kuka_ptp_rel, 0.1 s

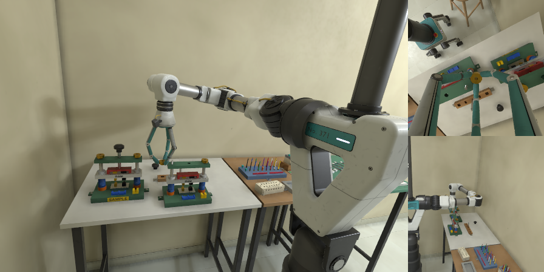R joints 51 90 -41 114 -87 98 -99, 371 -417 187, 0 0 -100, 55 -83 0, 23, tips 0 -17 199, 15 9 199, -16 10 199. Torso joints 358. Base. Camera 445 305 515, -30 -91 -28, -96 28 10

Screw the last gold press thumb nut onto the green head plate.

PTP_REL {A1 0.00, A2 1.78, A3 -0.01, A4 0.55, A5 1.18, A6 -0.52, A7 -8.09}
GRIP(8.2)
